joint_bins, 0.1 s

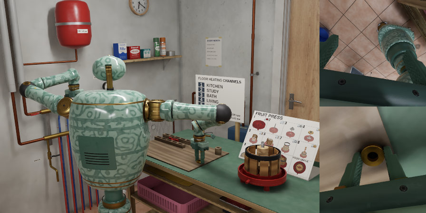R joints 85 94 -110 127 -131 78 60, 279 -424 22, 0 -1 -100, -71 -70 0, 37. L joints 155 73 -132 117 153 -122 81, 361 376 295, 0 0 -100, 0 -100 0, 110. Torso joints 386. Base. Camera -1399 -614 714, 95 23 -21, 23 -97 -3

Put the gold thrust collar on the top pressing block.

130 137 135 131 131 137 116 63 128 128 128 128 128 128 128 255 128 128 128 128
